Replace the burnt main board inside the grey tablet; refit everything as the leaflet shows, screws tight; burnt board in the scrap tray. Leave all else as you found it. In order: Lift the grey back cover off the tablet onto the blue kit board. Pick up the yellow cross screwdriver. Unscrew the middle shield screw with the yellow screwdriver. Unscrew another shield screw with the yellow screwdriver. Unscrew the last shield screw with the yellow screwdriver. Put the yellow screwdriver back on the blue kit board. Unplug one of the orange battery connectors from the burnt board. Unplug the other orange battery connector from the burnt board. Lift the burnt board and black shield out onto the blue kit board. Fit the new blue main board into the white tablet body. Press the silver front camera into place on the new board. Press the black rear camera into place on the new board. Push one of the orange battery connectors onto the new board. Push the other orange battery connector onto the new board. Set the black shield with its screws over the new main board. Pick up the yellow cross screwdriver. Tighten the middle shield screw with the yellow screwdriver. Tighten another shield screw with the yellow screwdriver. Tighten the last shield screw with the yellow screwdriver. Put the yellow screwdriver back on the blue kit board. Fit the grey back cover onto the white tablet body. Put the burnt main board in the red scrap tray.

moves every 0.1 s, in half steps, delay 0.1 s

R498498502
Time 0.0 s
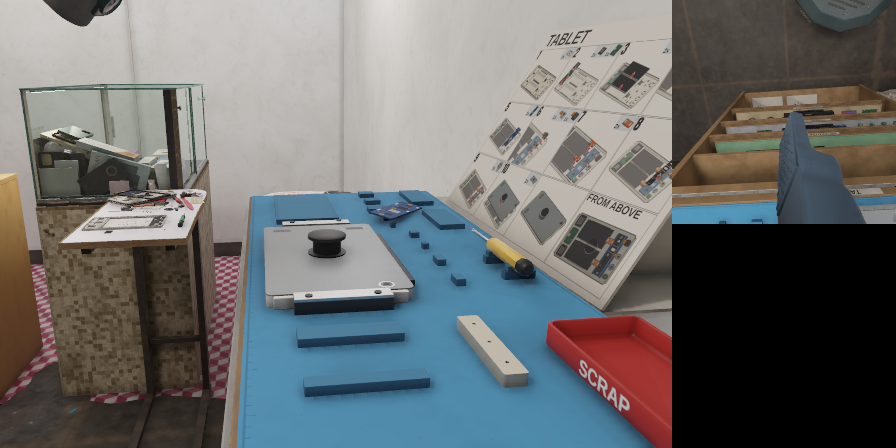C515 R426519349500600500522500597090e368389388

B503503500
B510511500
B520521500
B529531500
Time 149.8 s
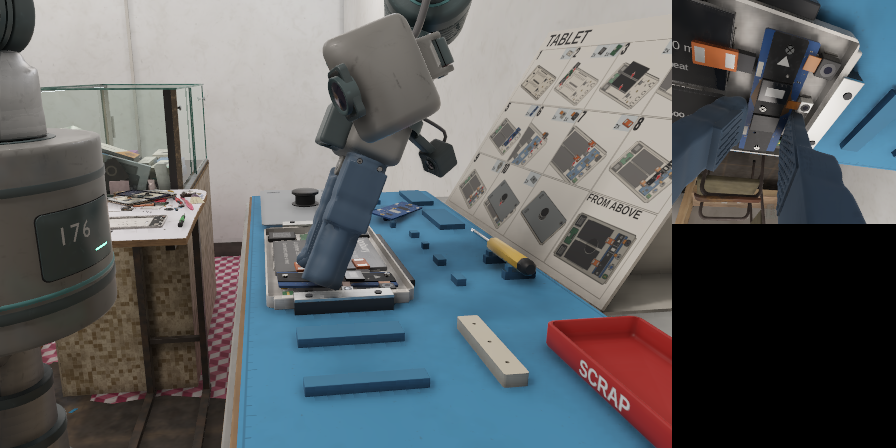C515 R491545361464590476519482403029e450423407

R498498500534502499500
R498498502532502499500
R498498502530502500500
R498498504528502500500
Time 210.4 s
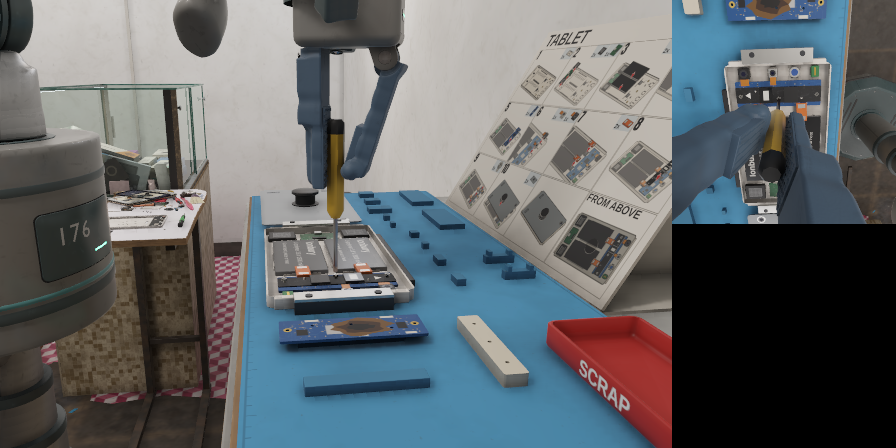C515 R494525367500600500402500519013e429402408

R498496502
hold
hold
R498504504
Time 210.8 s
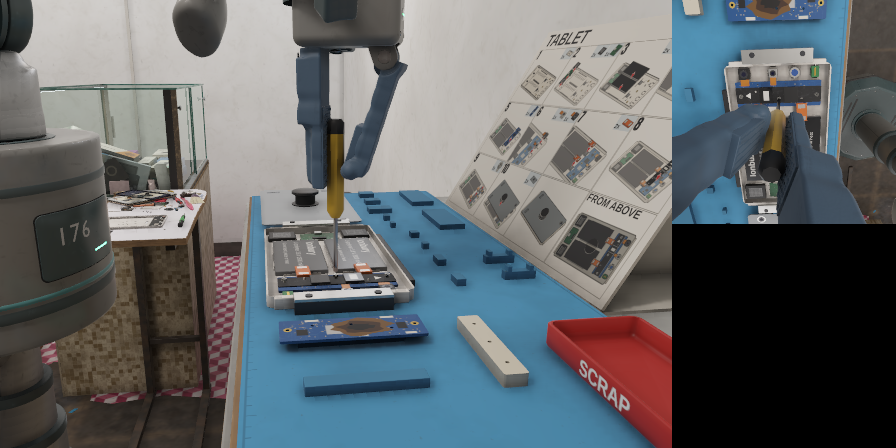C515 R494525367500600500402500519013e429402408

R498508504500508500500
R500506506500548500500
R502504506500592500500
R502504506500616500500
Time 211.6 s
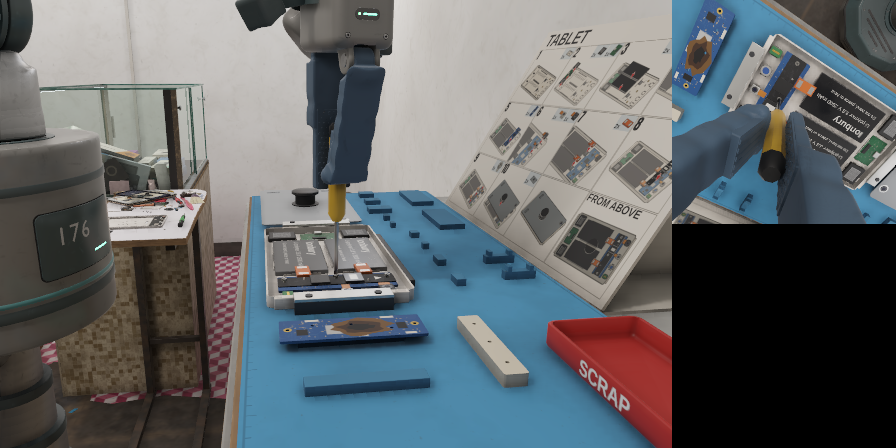C515 R495526369499600500472500596013e431403408

R504504502500620496500
R504504500500620496500
R504504498500618498500
R502504498500618498500
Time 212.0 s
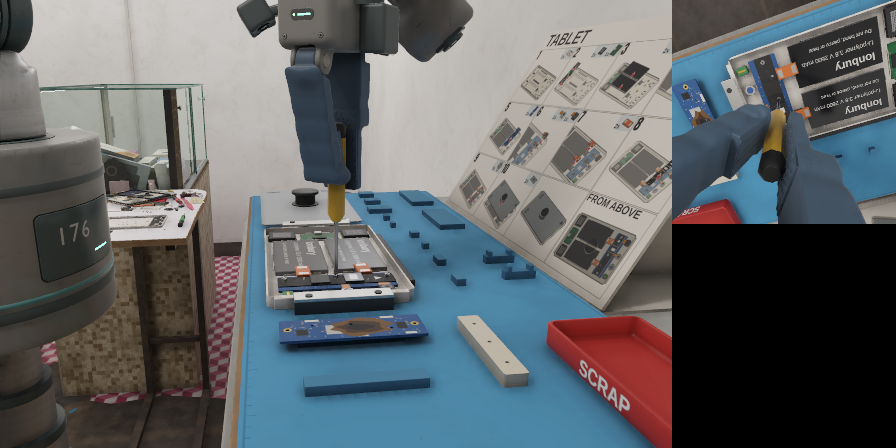C515 R496526368500600500555500583013e431403408

R502504498498620498500
R500504496498620498500
R500504496500620500500
R498504496500620500500
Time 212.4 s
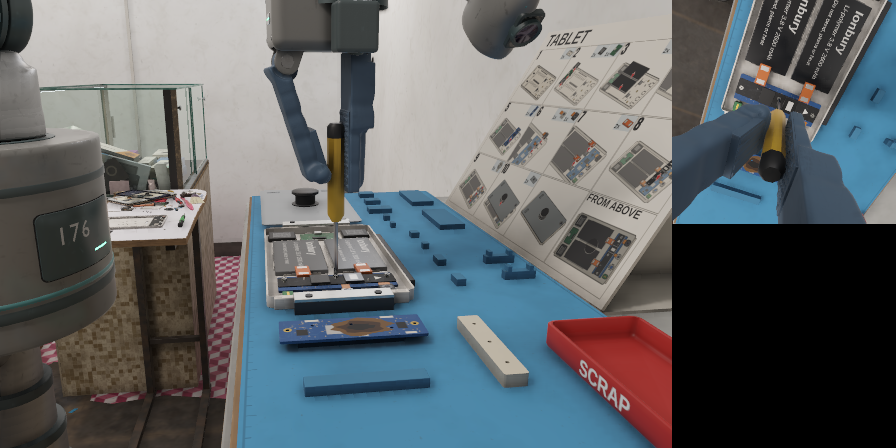C515 R497526367500600500599500512013e432404407

R496504496498620500500
R494504498498620498500
R494504498498618498500
R492504499500618500500
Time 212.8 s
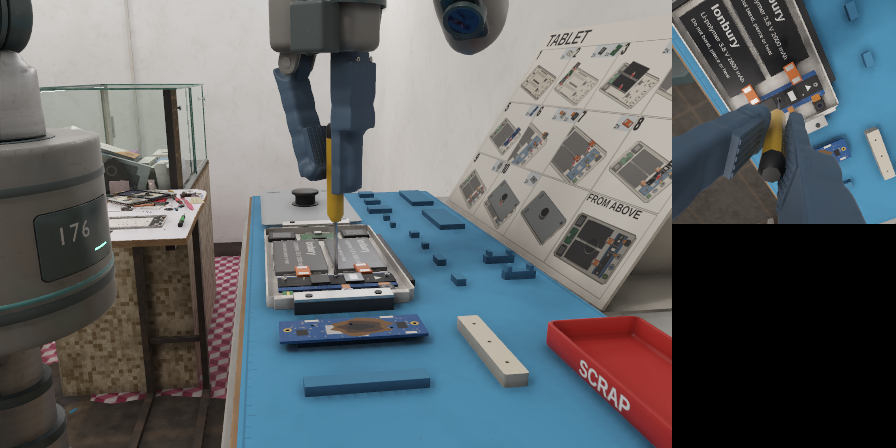C515 R496526366500600500573500432013e431404407

R492504501500620500500
R492504503500620500500
R492504503500612502500
R496504502500572502500
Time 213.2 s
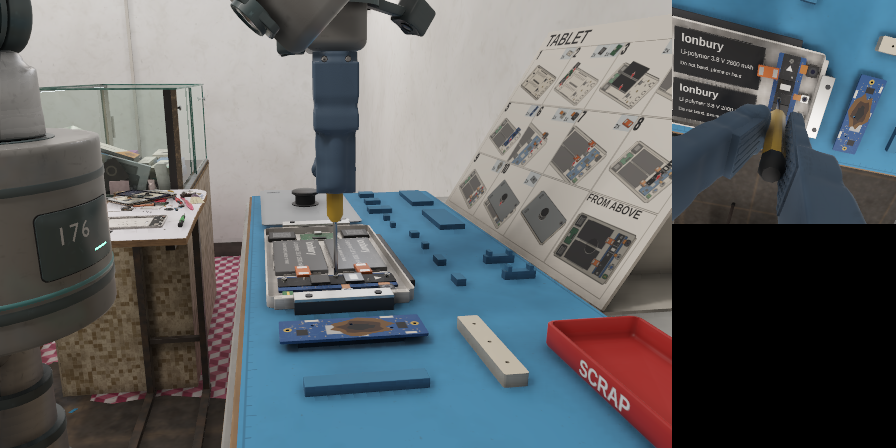C515 R495526366501600500497500400013e430403406

hold
R498504504
hold
R498502504
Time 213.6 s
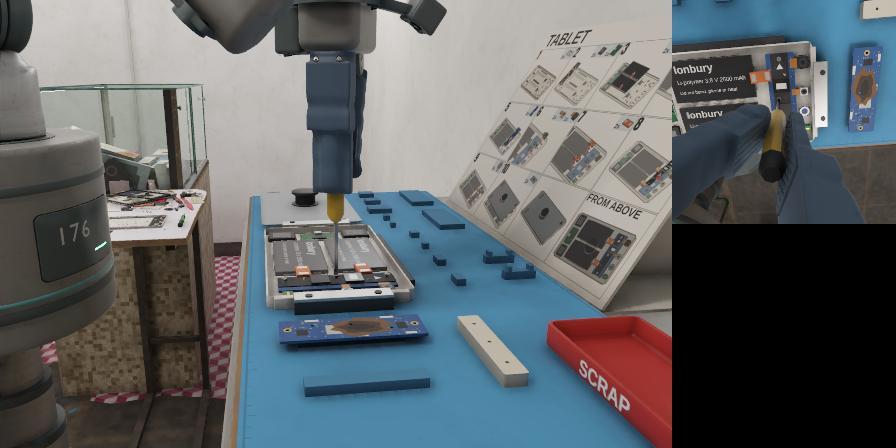C515 R495526366500600500476500403013e431404406

R498496502
R498488502500496500500
R498488502500470498500
R500490502500438498500
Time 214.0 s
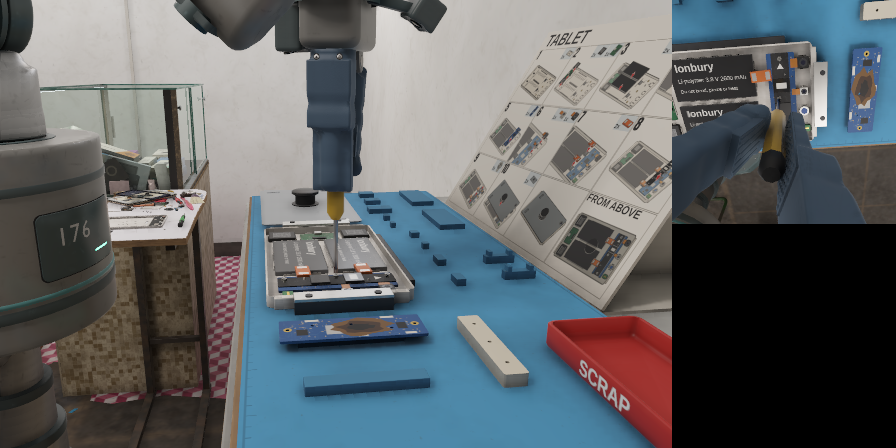C515 R495525366500600500479500402013e430403407

R502496504500408500500
R506498504500390500500
R506498506500380500500
R502496506500378498500
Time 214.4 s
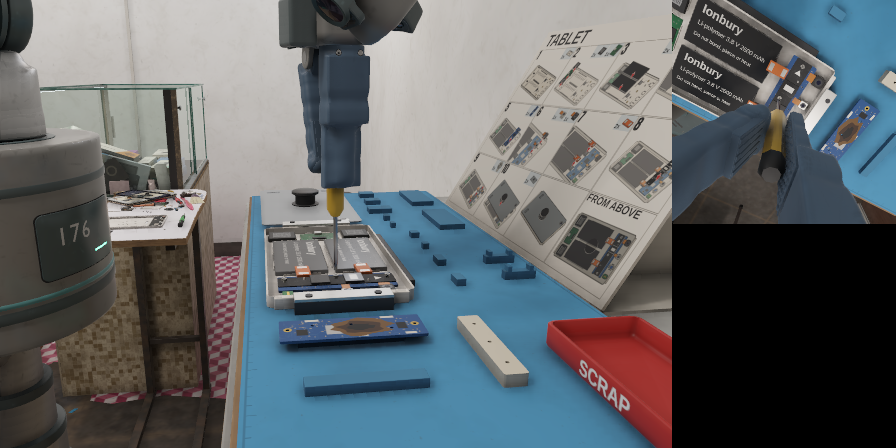C515 R496525366500600500547500412013e431403407

R501496508500378498500
R501496508500380498500
R501498508500378500500
R499498508500378500500
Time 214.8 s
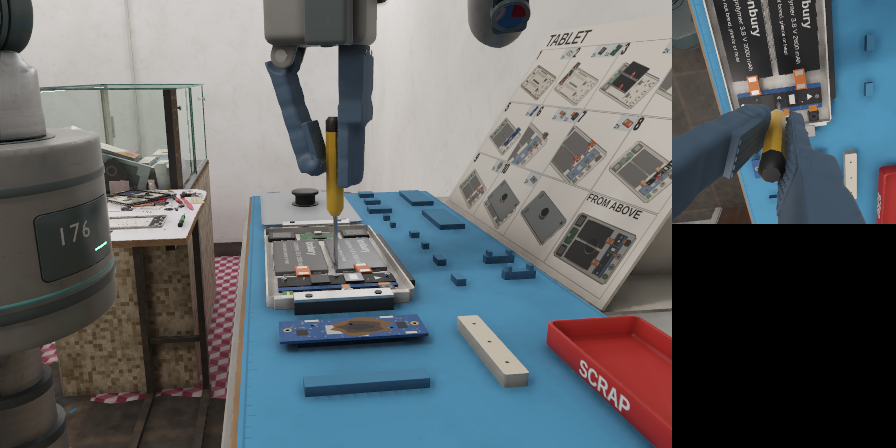C515 R497525367500600500598500481013e431403407

R497498508500378500500
R497496508500378500500
R495496508502378500500
R494496506502378500500
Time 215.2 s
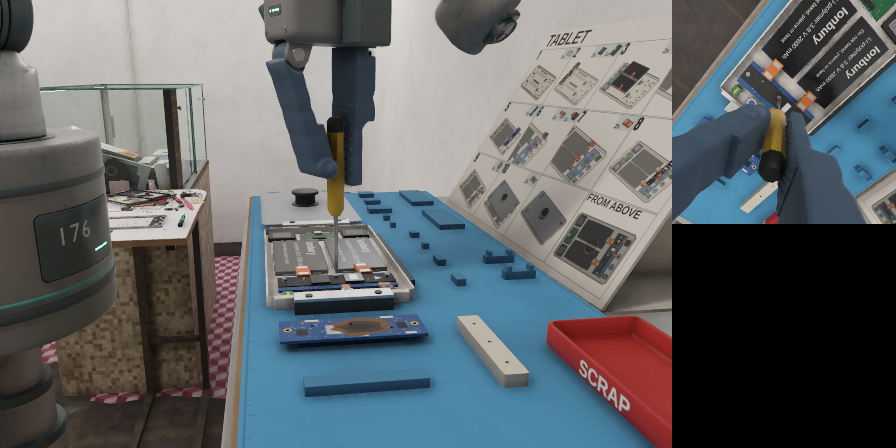C515 R496525368500600500576500565013e431403408

R492498505500378500500
R492498503500378500500
R490498503500378502500
R492498501500378502500
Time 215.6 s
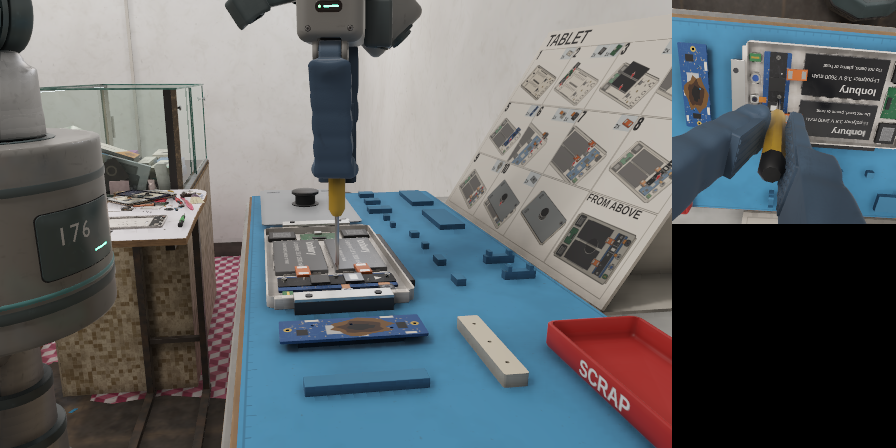C515 R495525369501600500497500600013e430402408

R492498501500378500500
R494498498500378500500
R494498496498378500500
R496500496498386502500
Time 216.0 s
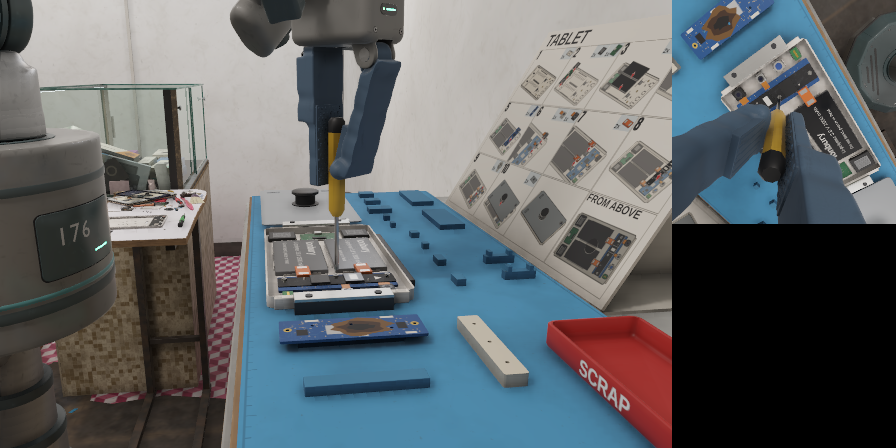C515 R494525368500600500420500560013e429402408

R496506500498426502500
R498510502500480500500
R498506504500544500500
R500504506500592500500
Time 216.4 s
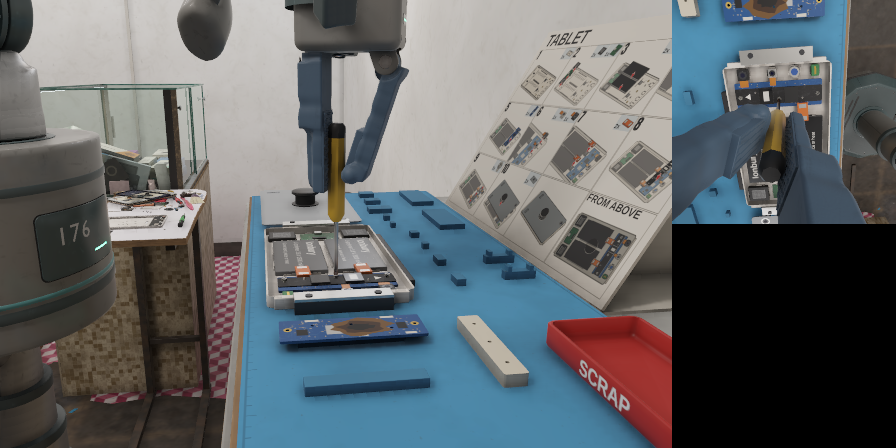C515 R494526367500600500403500522013e430403408

R503504508500614500500
R503504508500620498500
R504504506500620498500
R504504504500620498500
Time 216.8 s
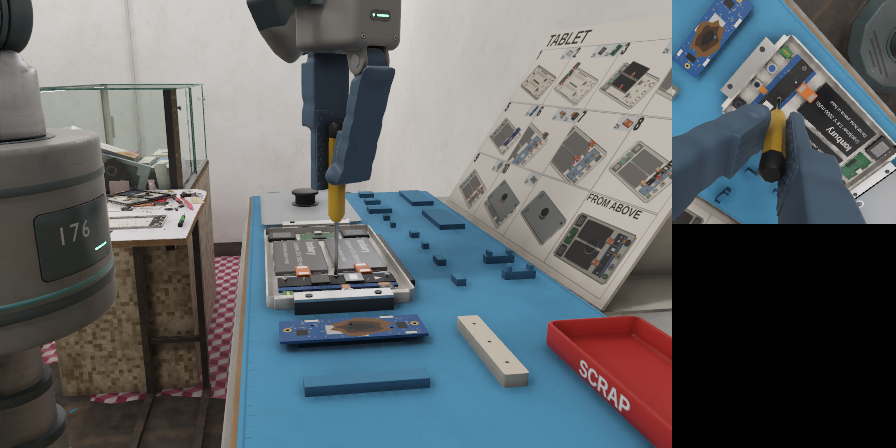C515 R495526369499600499453500588013e430403408

R504504502500620498500
R504504502500620498500
R504504500500620498500
R504504500500620498500
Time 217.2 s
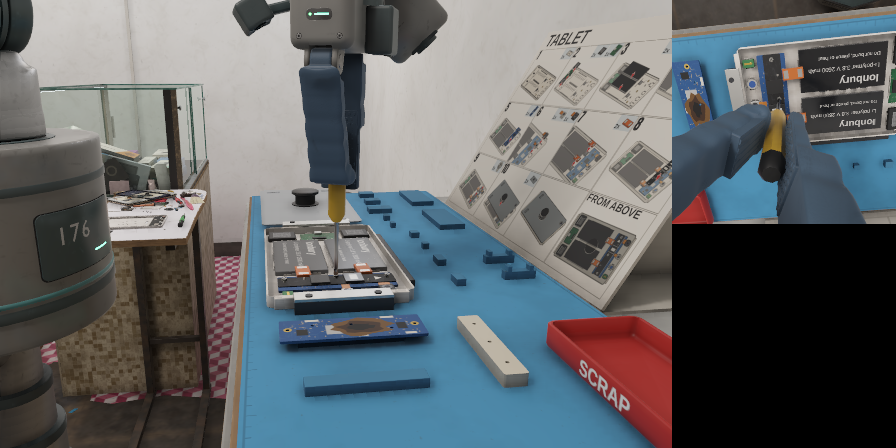C515 R496526368499600500536500593013e431403408

R502504498498620498500
R502504498498622498500
R500504498498622498500
R500504496498620498500
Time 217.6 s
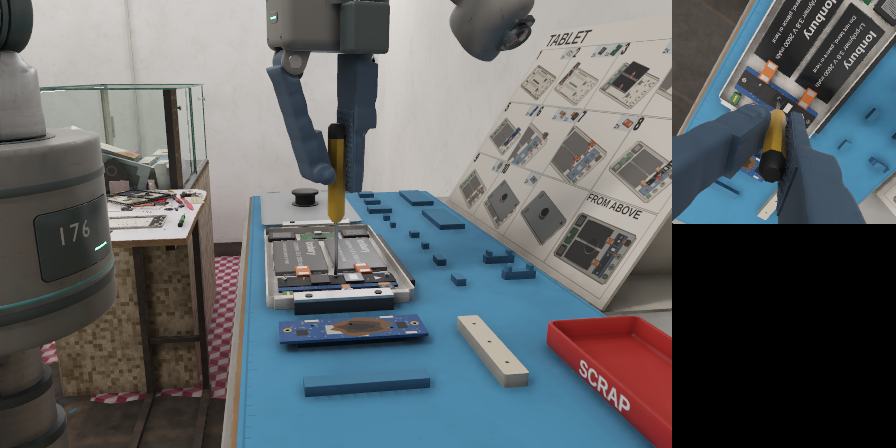C515 R497526367499600500595501533013e432404407

R498504496498620498500
R496504496500620498500
R496504498498620498500
R494504498498620500500
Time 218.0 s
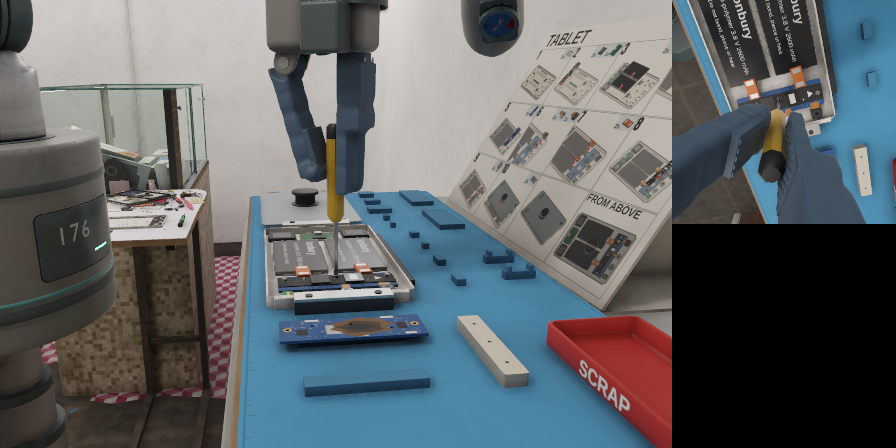C515 R496526366500600500586500449013e432404407

R494504498498620500500
R492504501500622498500
R492504501500622498500
R494504502500612500500
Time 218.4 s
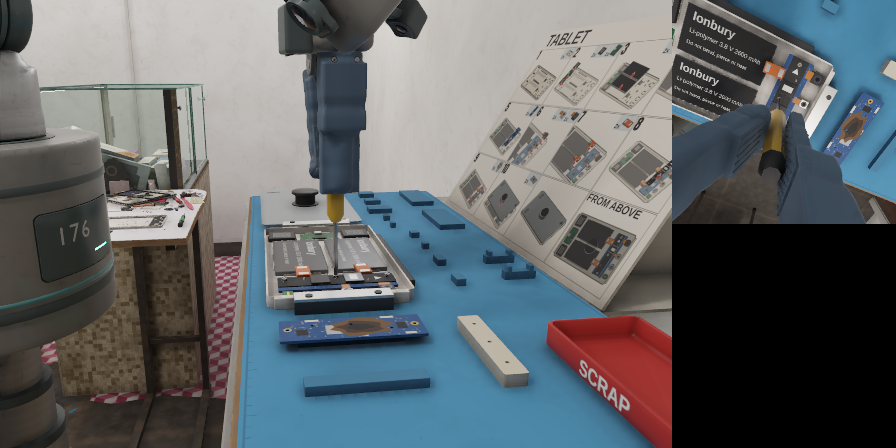C515 R495526366500600500517500401013e431404406

R496504502500572502500
hold
hold
R498504504500502498500
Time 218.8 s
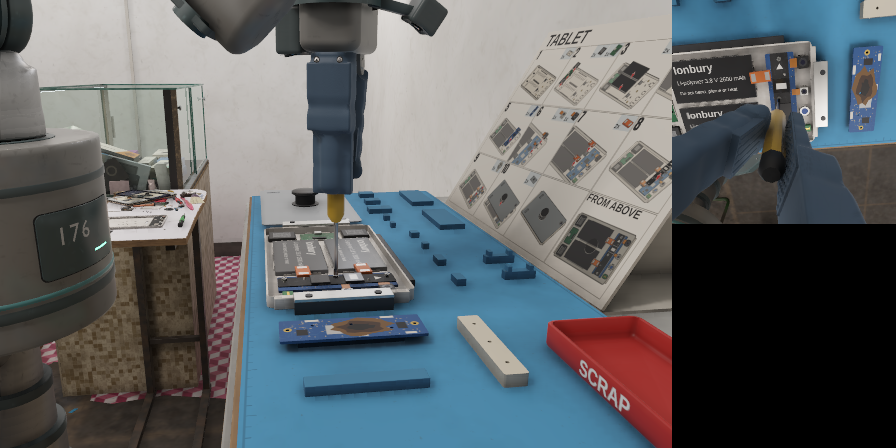C515 R495526366499600500475500403013e431404406

hold
hold
R498496502
R498488502500496500500
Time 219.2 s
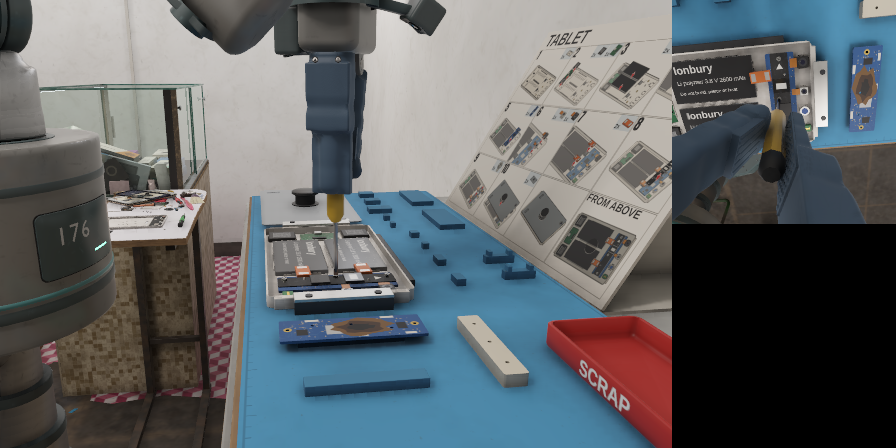C515 R495526366500600500475500403013e431404406

R500488502500470500500
R502490504500438500500
R504496504500408500500
R504496504500388498500
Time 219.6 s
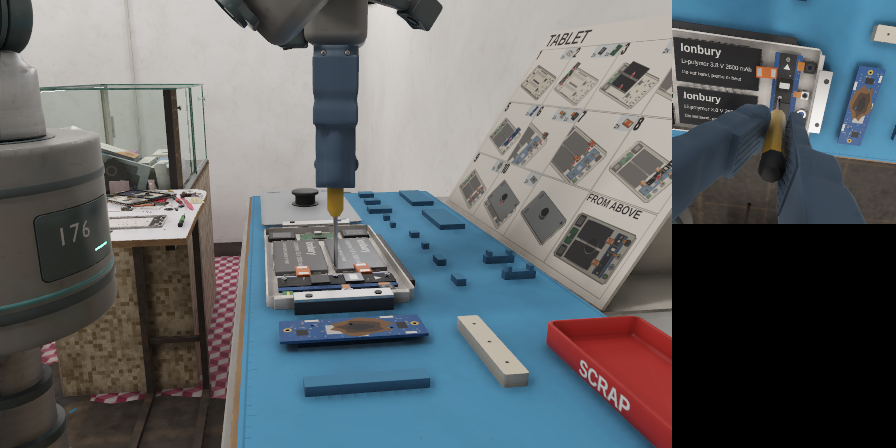C515 R495525366499600500506500400013e430403407

R504498506500380498500
R502498506500378498500
R503498508500378498500
R501496508500378498500
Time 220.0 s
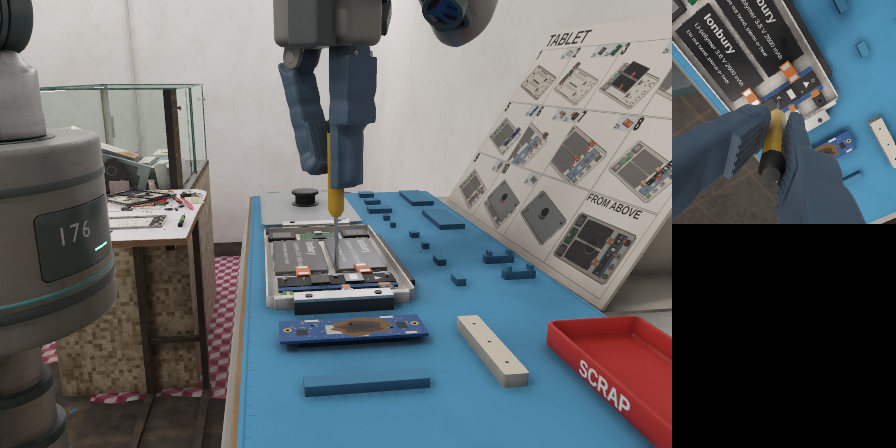C515 R496525366500600500580500441013e431404407

R499496508500378500500
R499496508500378500500
R499498508500378500500
R497498508500378500500
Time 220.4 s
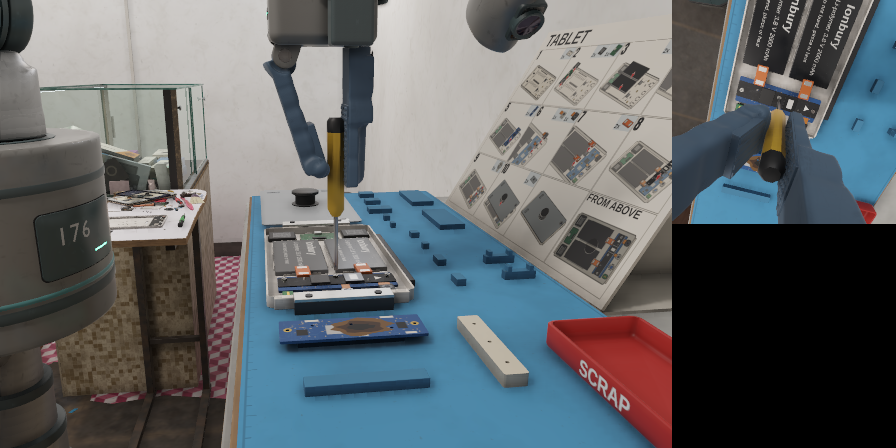C515 R497525367500600500597500525013e431403408

R495496508502378500500
R492496507502378500500
R492498505500378500500
R492498503500378500500
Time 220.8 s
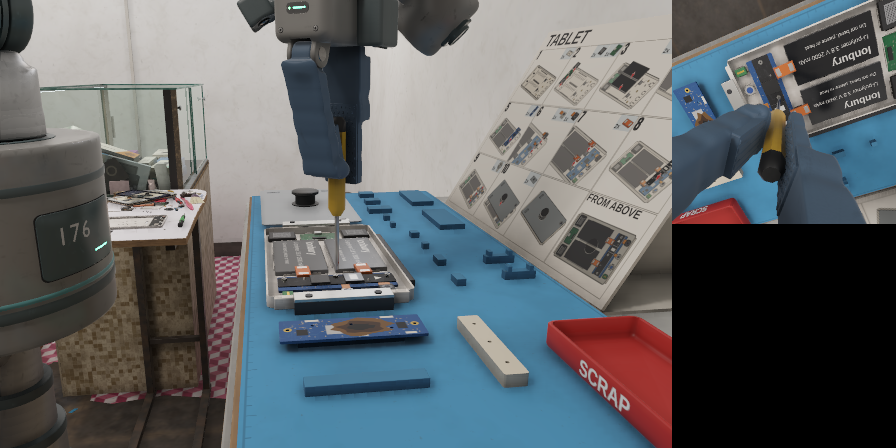C515 R496525368500600500551500586013e430403408

R490498503500378502500
R490498501500378502500
R492498501500378502500
R494496498500378500500
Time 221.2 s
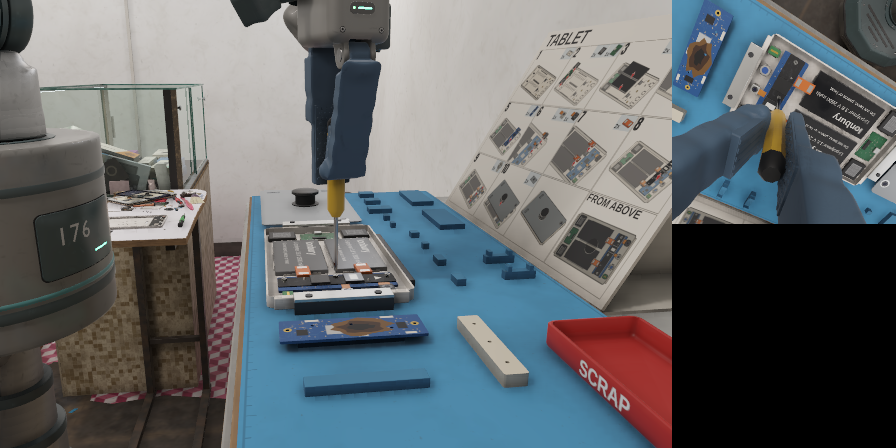C515 R494525368500600500454500589013e430402408

R494498496500378500500
R496502496498386500500
R496506498498426500500
R498510502498480500500
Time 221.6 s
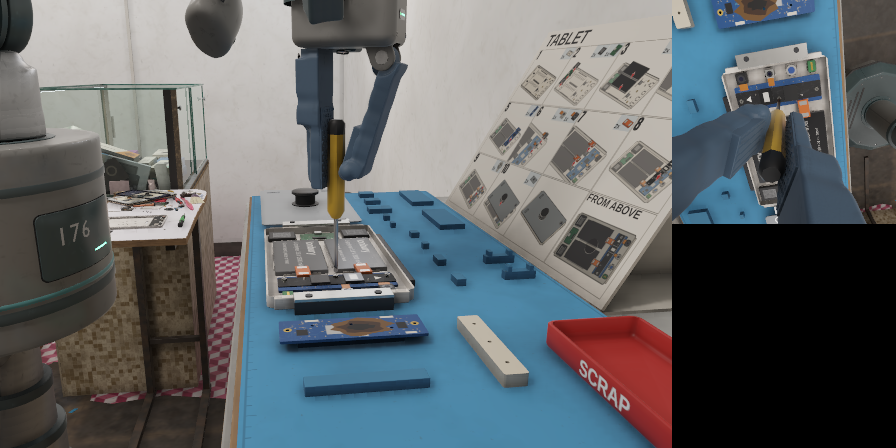C515 R494525367500600500403500525013e429402408

R500506506500544500500
R501504508500592500500
R503504508500614500500
R502504506500620500500
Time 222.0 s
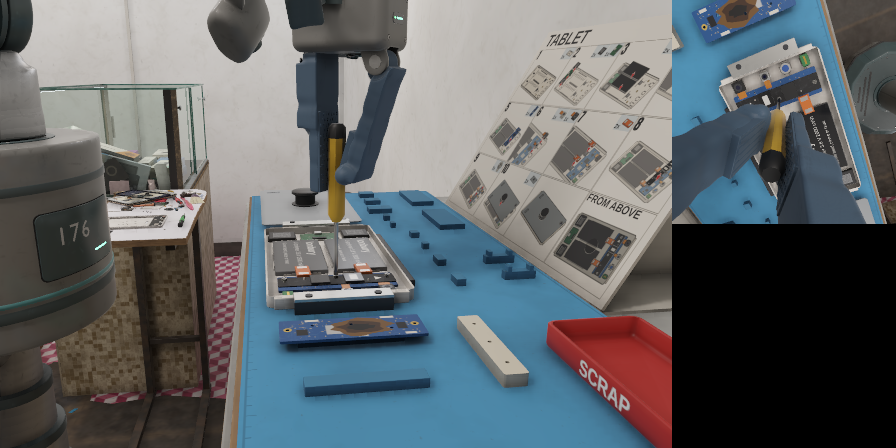C515 R494526368500600499420500560013e430402408

R504504504502620498500
R504504504500620498500
R504504504500620498500
R504504502500620498500
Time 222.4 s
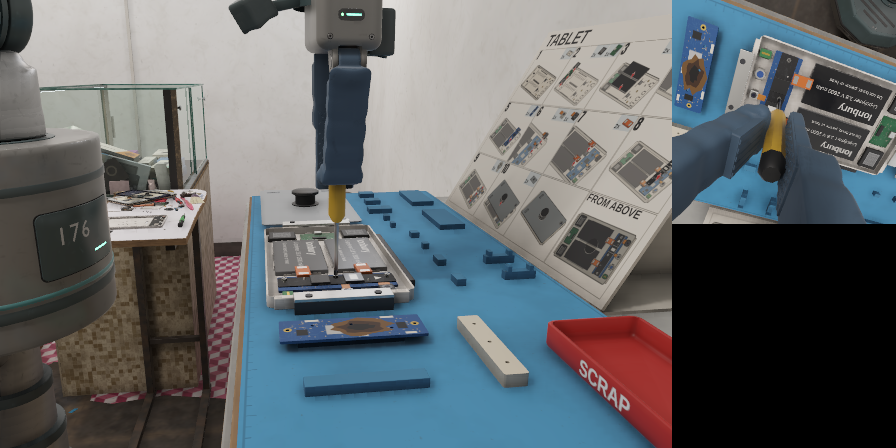C515 R495526369499600500494500600013e431403408

R504504500500620498500
R504504500500620498500
R502504498498620498500
R502504498498620498500
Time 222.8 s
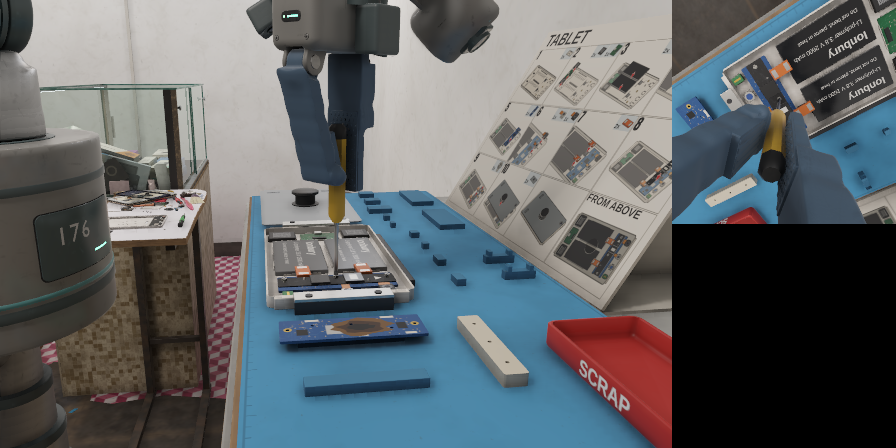C515 R496526368499600500572501570013e432404407

R500504498498620498500
R500504496498620498500
R498504496498622498500
R496504496500622498500
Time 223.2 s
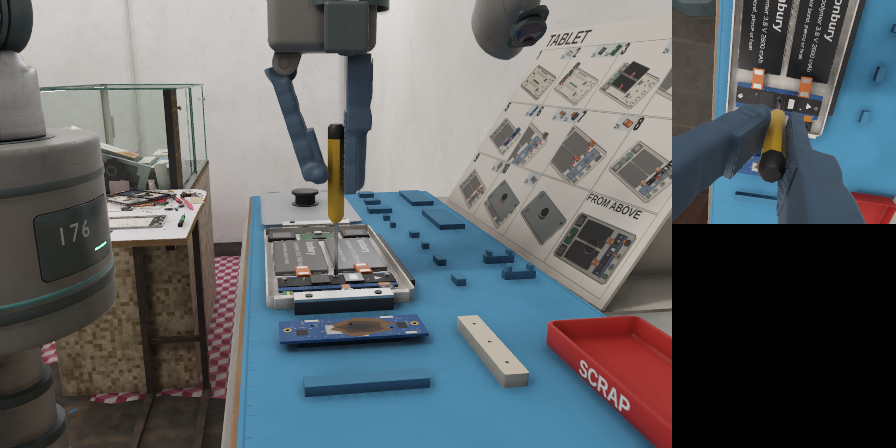C515 R497526367499600500600501490012e432404407

R496504498498620498500
R494504498498620500500
R494504498500620500500
R494504500500620500500
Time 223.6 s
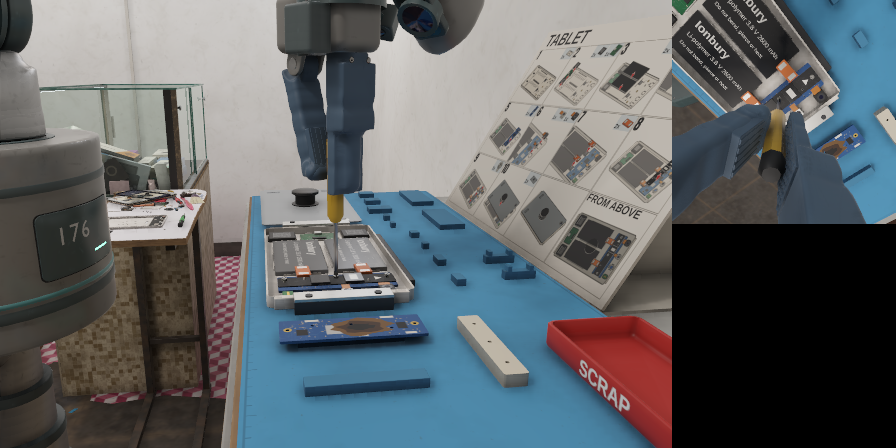C515 R496526366500600500557500418013e431404407

R492504503498620500500
R492504503498612500500
R494504502500572498500
R498504502500530500500
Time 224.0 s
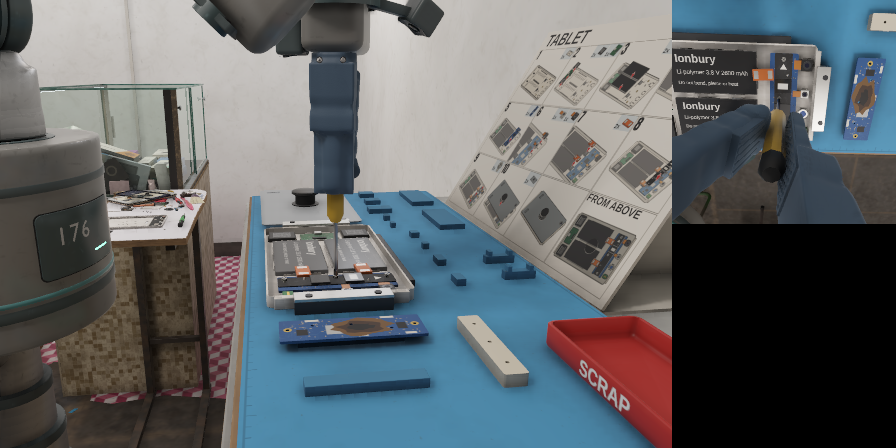C515 R495526366500600500480500402013e431404407

hold
hold
R498496502
R498488502500496498500
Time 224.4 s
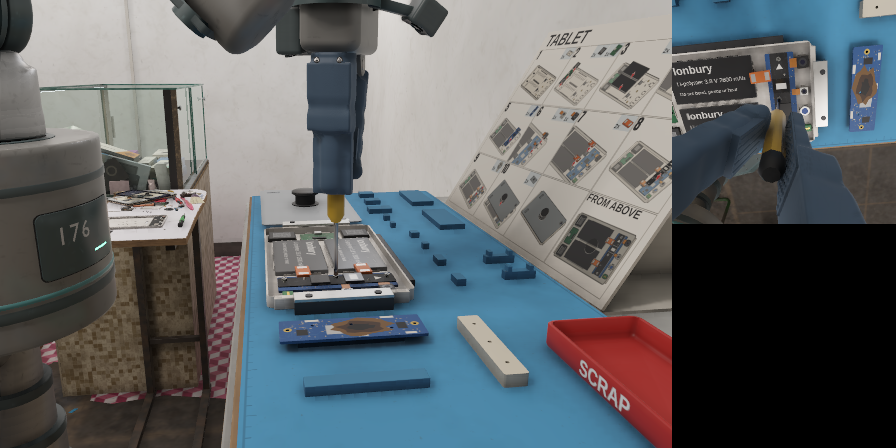C515 R495526366499600500475500403013e431404406

R500488502500470498500
R500492502500438500500
R504496504500406500500
R506496504500388500500
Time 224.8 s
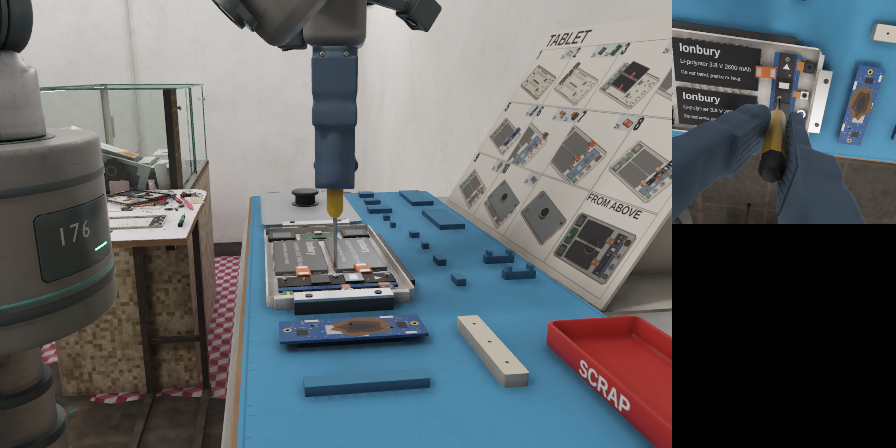C515 R495525365499600500505500400013e430403407

R504496506500380498500
R502496506500378498500
R501496508500378498500
R501498508500378500500
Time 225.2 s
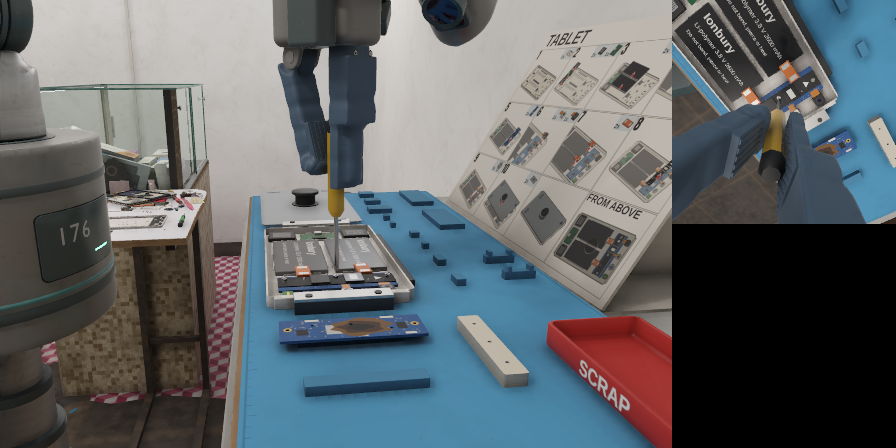C515 R496525366500600500580500441013e431403407

R499498508500378500500
R499498508500378500500
R497496508502378500500
R497496508502378500500
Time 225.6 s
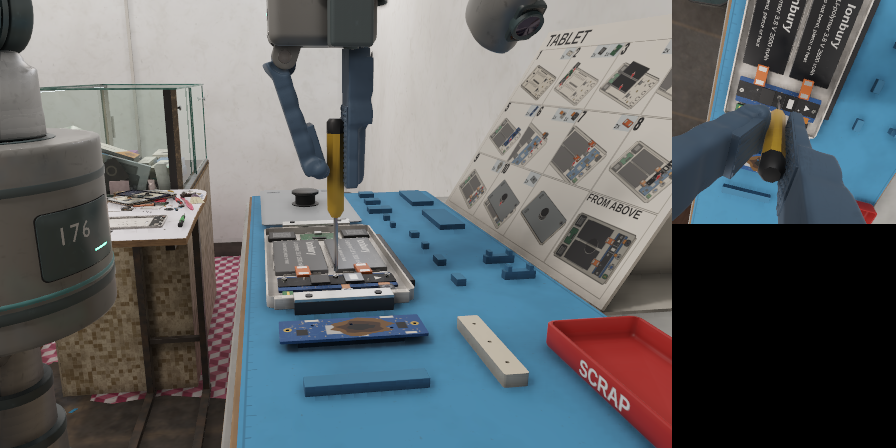C515 R497525367500600500597500525013e431403408

R495496508500378500500
R494498506500378500500
R492498505500378500500
R492498505502378502500
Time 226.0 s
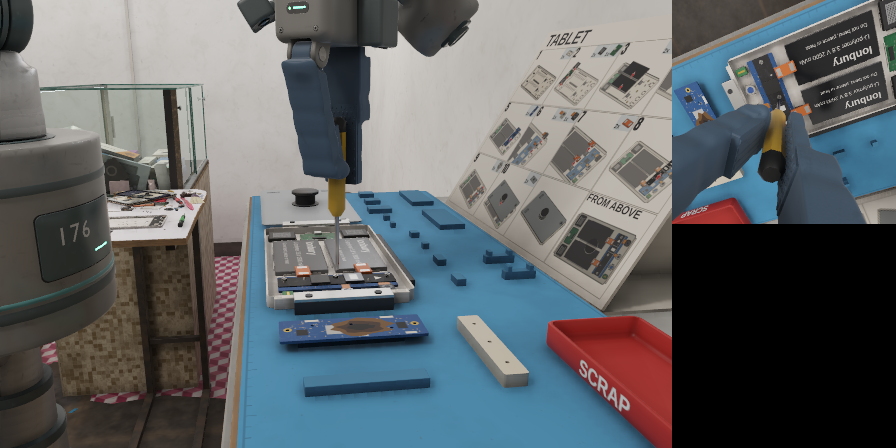C515 R496525368500600500541500591013e430403408

R490498503500378502500
R492498501500378500500
R492498501500378500500
R492496499500378500500
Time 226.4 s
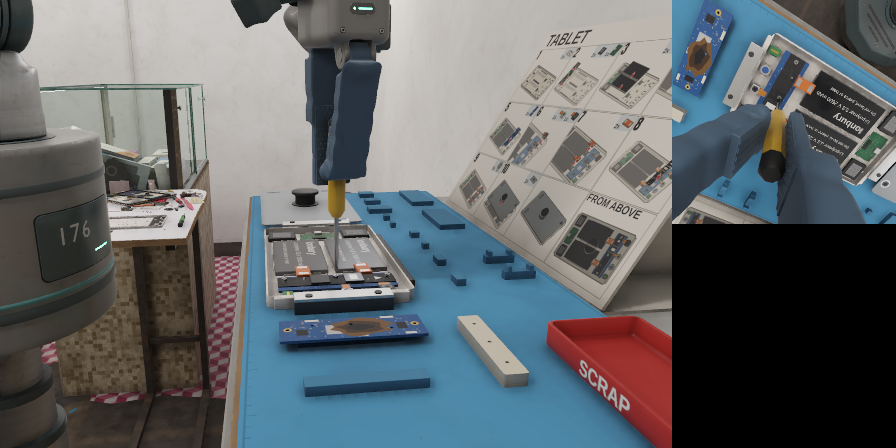C515 R495525368500600500454500589013e430402408

R494498496500378502500
R496502496498386502500
R498508498498426500500
R498510502498480500500
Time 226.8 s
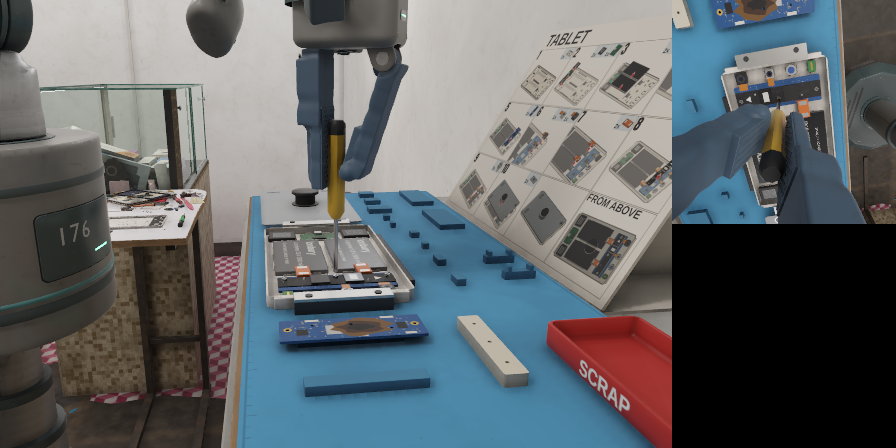C515 R494526367500600500403500525013e430402408

R498504504500544500500
R500504506500592500500
R503504508500616500500
R503504508500620500500
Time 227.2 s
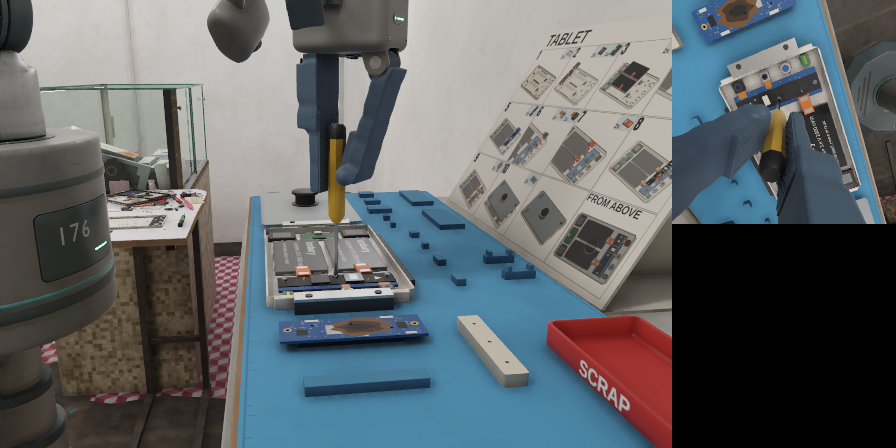C515 R494526368499600500420500560013e430403408

R502504506500620498500
R504504504500620498500
R504504504500620498500
R504504502500620498500
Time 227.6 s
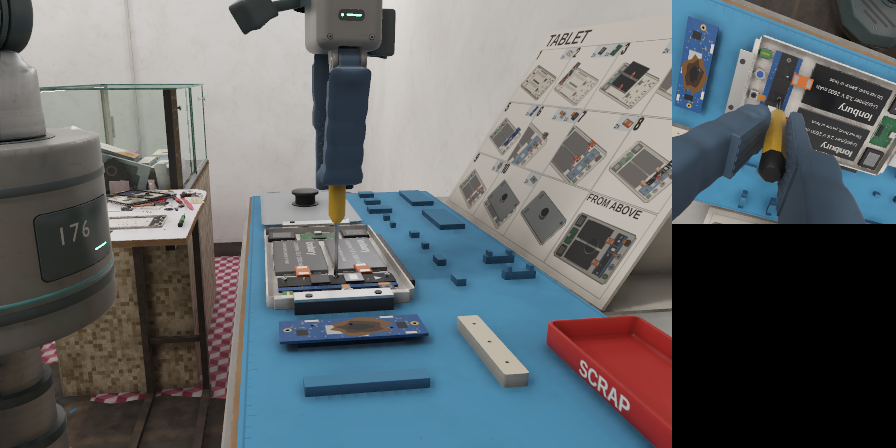C515 R495526369499600500494500600013e431403408

R504504500500620498500
R504504500500620498500
R502504498498620498500
R502504498498620498500
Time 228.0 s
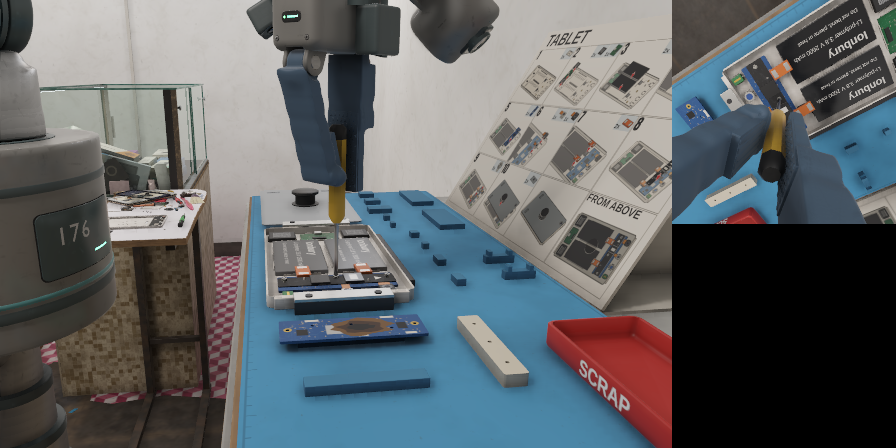C515 R496526368499600500572501570012e432404407

R500504498498620498500
R500504496498622498500
R498504496498622498500
R496504496500620498500
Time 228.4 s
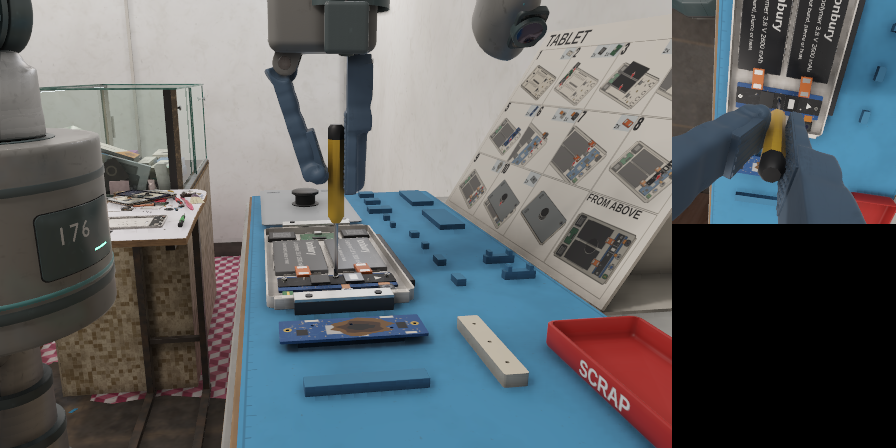C515 R497526367499600500599501490012e432404407

R496504498498620498500
R494504498498620500500
R494504500498620500500
R492504501500620498500
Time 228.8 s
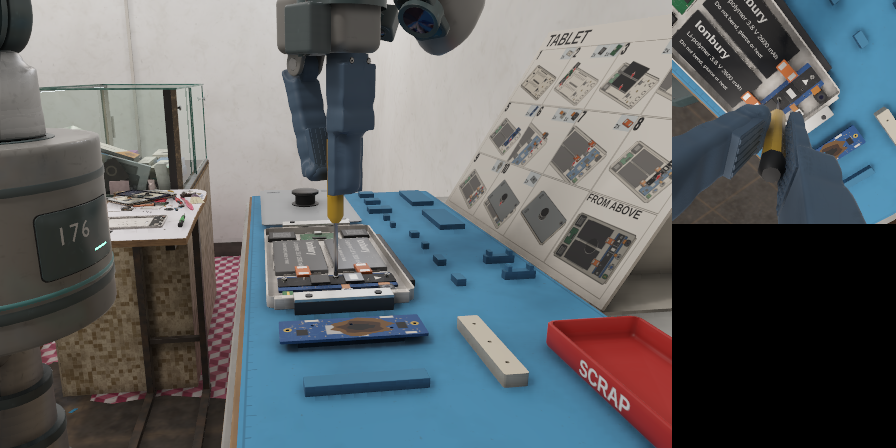C515 R496526366499600500557500418012e432404407

R492504501500622498500
R494504502500614500500
R496504502500572502500
R498504502500528500500
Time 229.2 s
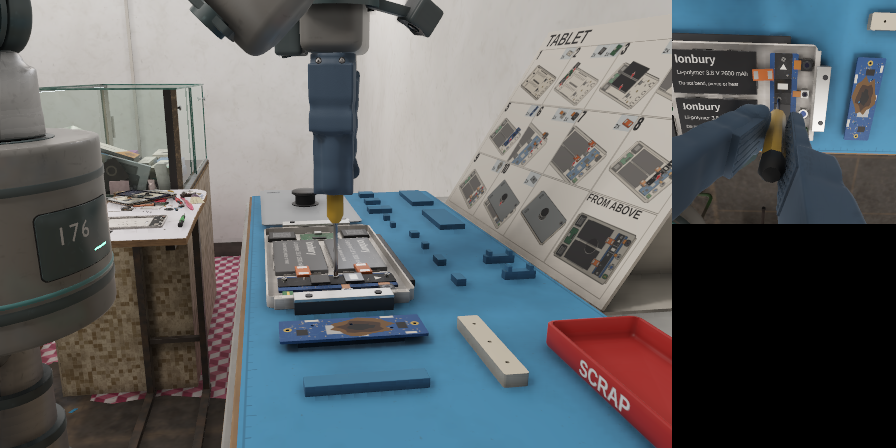C515 R495526366500600500480500402013e431404406

hold
hold
R498496504
R498488504498496500500
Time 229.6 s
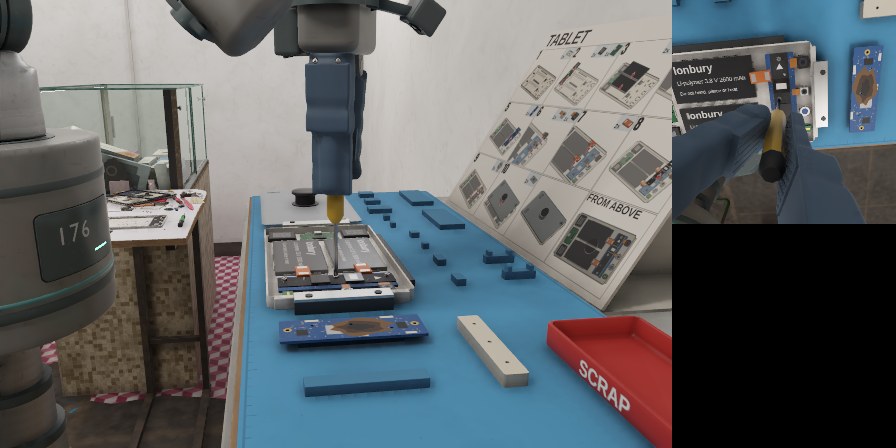C515 R495526366500600500475500403013e431404406

R500488502498470500500
R502490502500438500500
R504496502500408500500
R504496504500388498500
